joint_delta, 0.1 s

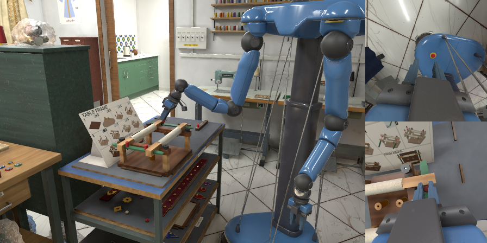R joints 35 6 114 -13 -93 22, 440 -523 966, 25 -44 -86, -87 -50 0, 14. L joints -2 -23 69 0 -46 2, 175 213 567, 0 0 -100, 0 -100 0, 38. Torso joints 722. Base. Camera 1280 782 1436, -57 -76 -30, -80 60 0

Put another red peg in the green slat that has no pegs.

R501496487502513502486 L497500501499498503500 B500500500
